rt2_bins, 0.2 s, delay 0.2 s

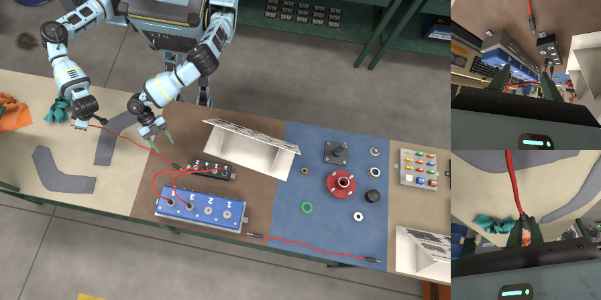R 593 -297 148, 9 -49 -87, 98 19 0, 16. L 629 115 190, 46 51 -72, -74 67 0, 62. Base. Camera 1051 478 1410, -35 -8 -93, -21 98 -1

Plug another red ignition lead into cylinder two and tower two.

0 128 128 128 128 128 128 255 136 136 99 128 128 128 111 128 128 128
